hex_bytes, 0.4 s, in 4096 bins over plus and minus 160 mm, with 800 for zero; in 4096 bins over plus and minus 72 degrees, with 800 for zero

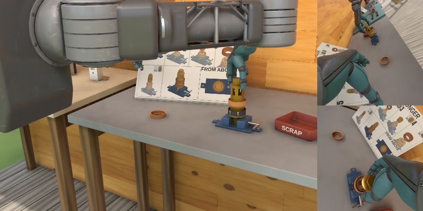R 234 345 1097, 6 97 -25, -19 26 95, 55, tips 15 12 124, 24 82 126, 7 82 125, -10 40 66. L -146 314 1305, 1 100 0, -96 1 29, 96, tips 15 12 123, 21 -106 124, 4 -106 125, -13 -107 122. Base. Camera 483, -1 34 94, 100 4 0

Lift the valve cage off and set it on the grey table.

80780380280293DC856D6800800800800800800800800800800800800800800800800800800000800800800800800800800800800800800800800800800
